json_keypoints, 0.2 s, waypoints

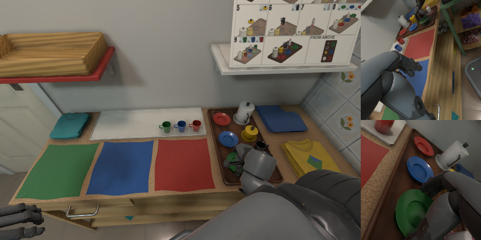R 279 -399 45, -3 -4 -100, 77 -64 0, 87, tips 17 -6 123, 28 98 125, 6 98 124, -14 43 56. L 312 280 238, 0 0 -100, -17 99 0, 96, tips 17 13 122, 29 -106 123, 6 -107 125, -18 -107 121. Base. Head -28 48. Camera 120 -37 659, 59 -31 -74, -47 -88 0
{"right": {"points": [283.2, -395.1, 164.9, 238.0, -365.2, 45.2, 320.9, -433.4, 44.9], "thumb": [17.3, -6.2, 123.1], "index": [28.3, 97.9, 124.5], "middle": [5.6, 97.6, 124.4], "ring": [-13.6, 43.1, 56.3]}, "left": {"points": [311.6, 279.9, 357.8, 302.4, 337.2, 237.8, 321.8, 222.8, 237.8], "thumb": [16.9, 12.6, 122.0], "index": [29.1, -106.0, 123.5], "middle": [5.6, -106.9, 124.6], "ring": [-18.0, -107.0, 121.0]}, "base": [0.0, 0.0, 0.000], "head": [-0.490, 0.839]}

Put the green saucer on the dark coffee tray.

{"right": {"points": [281.9, -397.5, 158.9, 243.2, -370.4, 39.2, 315.0, -429.4, 38.7], "thumb": [17.8, 3.7, 124.5], "index": [27.3, 90.9, 125.7], "middle": [5.6, 94.6, 124.7], "ring": [-13.5, 43.1, 56.2]}, "left": {"points": [311.7, 279.8, 357.8, 302.4, 337.1, 237.8, 321.9, 222.7, 237.8], "thumb": [16.8, 12.6, 122.0]}, "head": [-0.488, 0.838]}
